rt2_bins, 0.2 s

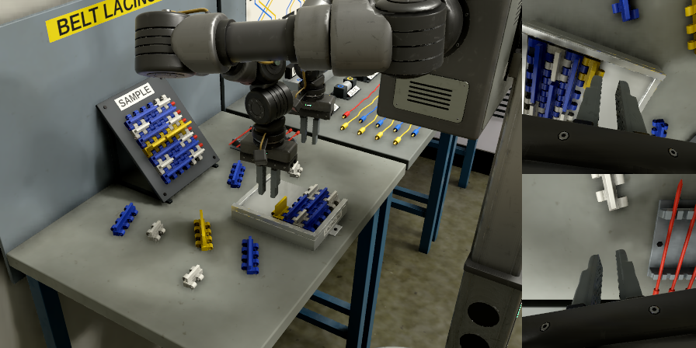R 418 -146 67, 0 0 -100, 97 22 0, 18. L 359 160 103, 1 0 -100, 99 12 1, 18. Base. Camera -181 1057 815, 44 -71 -54, -85 -53 0

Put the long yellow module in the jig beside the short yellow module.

0 128 128 128 128 128 128 214 155 154 129 128 128 165 214 128 128 128
